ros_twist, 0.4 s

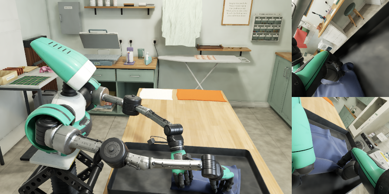R 727 -227 186, 8 9 -99, 59 80 12, 4, tips 14 31 125, 21 49 125, 5 51 127, -13 47 122, -28 49 109. L 580 -221 184, 21 3 -98, -8 100 1, 3, tips 14 -34 125, 22 -53 126, 6 -52 126, -13 -49 122, -27 -49 110. Base. Camera 519 -1027 879, -9 93 -37, 100 10 0

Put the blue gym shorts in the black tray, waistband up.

right_twist: {linear: {x: 0.000, y: 0.000, z: 0.000}, angular: {x: 0.00, y: 0.00, z: 0.00}}
right_gripper: {position: 0.021}
right_thumb: {thumb_x: -0.010, thumb_y: -0.102, thumb_z: 0.037}
right_index: {index_x: 0.006, index_y: 0.095, index_z: 0.024}
right_middle: {middle_x: -0.003, middle_y: 0.072, middle_z: 0.013}
right_ring: {ring_x: 0.000, ring_y: 0.049, ring_z: 0.002}
right_little: {little_x: -0.002, little_y: 0.055, little_z: 0.002}
left_twist: {linear: {x: 0.000, y: 0.001, z: 0.001}, angular: {x: 0.00, y: 0.00, z: 0.00}}
left_gripper: {position: 0.022}
left_thumb: {thumb_x: -0.010, thumb_y: 0.111, thumb_z: 0.041}
left_index: {index_x: 0.007, index_y: -0.084, index_z: 0.023}
left_middle: {middle_x: -0.002, middle_y: -0.074, middle_z: 0.014}
left_ring: {ring_x: -0.001, ring_y: -0.062, ring_z: 0.006}
left_little: {little_x: -0.004, little_y: -0.053, little_z: 0.002}
cmd_vel: {linear: {x: 0.000, y: 0.000}, angular: {z: 0.000}}
